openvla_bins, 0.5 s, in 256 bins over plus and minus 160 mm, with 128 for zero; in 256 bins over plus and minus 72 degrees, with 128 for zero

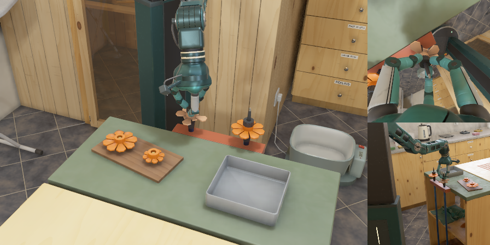R 16 -46 1151, -6 62 78, -18 -77 61, 19, tips 0 -24 151, 9 5 152, -15 9 151. Base. Camera 1576, 1 -82 -57

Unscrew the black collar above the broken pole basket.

128 128 129 128 46 71 56 128 133 123 123 125 119 133 126 120 128 128 128
